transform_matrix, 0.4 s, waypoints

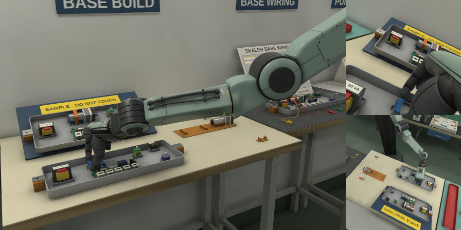R 813 371 30, 35 9 -93, 84 -46 28, 22, tips 20 27 148, 20 82 149, 8 54 76, -13 51 67. Base. Camera 140 917 439, 54 -78 -31, -82 -57 -2
matrix: 0.405 0.843 0.353 0.813 0.882 -0.462 0.090 0.371 0.239 0.275 -0.931 0.030; gripper: 0.022; thumb: 0.020 0.027 0.148; index: 0.020 0.082 0.149; middle: 0.008 0.054 0.076; ring: -0.013 0.051 0.067
base: 0.000 0.000 0.000

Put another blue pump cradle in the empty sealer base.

matrix: 0.406 0.843 0.353 0.812 0.882 -0.462 0.089 0.371 0.239 0.275 -0.931 0.032; gripper: 0.029; thumb: 0.020 0.022 0.148; index: 0.019 0.086 0.150; middle: 0.008 0.054 0.077
